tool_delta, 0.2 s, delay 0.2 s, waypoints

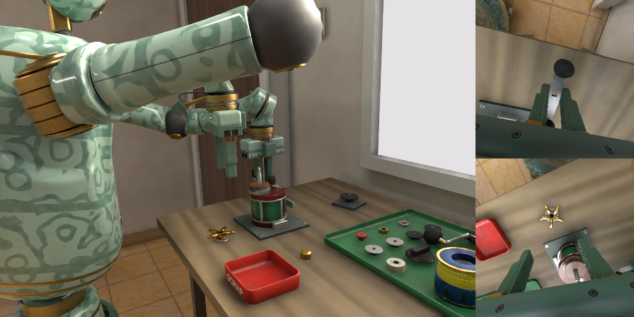R -35 187 709, 0 100 0, -30 0 96, 66. L 54 290 924, -1 100 0, 89 1 45, 17. Base. Camera 1146, -1 23 97, 100 6 0

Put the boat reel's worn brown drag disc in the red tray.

R425523504500500500500 L500500501500500499483 B500500500
